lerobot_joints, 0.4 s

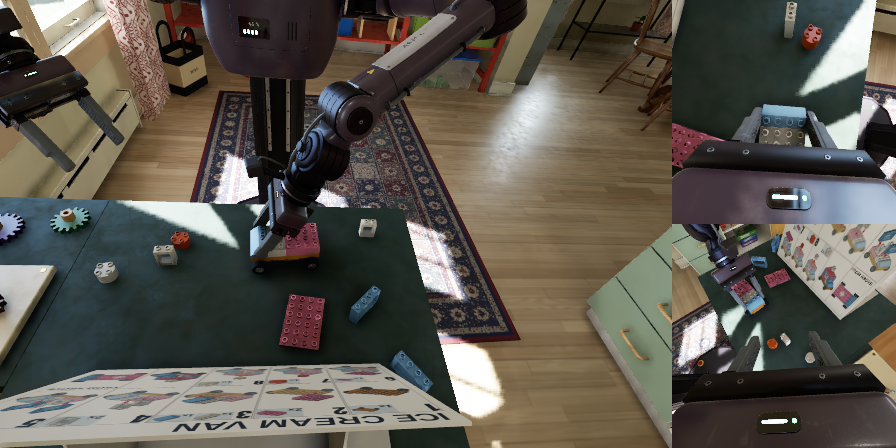R joints 124 84 -114 117 -54 25 -105, 491 -238 228, 35 62 -70, 87 -50 0, 70. L joints 106 28 -125 99 -31 15 -98, 502 -3 55, 6 -50 -87, -99 -11 0, 62. Torso joints 623. Base. Camera 942 61 553, -69 12 -72, 6 99 10
{"right_j1.pos": 123.5, "right_j2.pos": 83.7, "right_j3.pos": -113.6, "right_j4.pos": 116.6, "right_j5.pos": -53.5, "right_j6.pos": 25.2, "right_j7.pos": -105.5, "right_grip.pos": 64, "left_j1.pos": 105.6, "left_j2.pos": 28.1, "left_j3.pos": -124.6, "left_j4.pos": 99.1, "left_j5.pos": -31.0, "left_j6.pos": 15.2, "left_j7.pos": -98.1, "left_grip.pos": 57, "t1.pos": 623.3, "forward.pos": 0.0, "left.pos": 0.0, "turn_left.pos": 0.0}

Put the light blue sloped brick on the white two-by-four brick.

{"right_j1.pos": 123.5, "right_j2.pos": 83.7, "right_j3.pos": -113.6, "right_j4.pos": 116.6, "right_j5.pos": -53.5, "right_j6.pos": 25.2, "right_j7.pos": -105.5, "right_grip.pos": 64, "left_j1.pos": 105.5, "left_j2.pos": 28.0, "left_j3.pos": -124.5, "left_j4.pos": 99.1, "left_j5.pos": -31.1, "left_j6.pos": 15.1, "left_j7.pos": -98.0, "left_grip.pos": 70, "t1.pos": 623.2, "forward.pos": -0.1, "left.pos": -0.2, "turn_left.pos": 0.0}
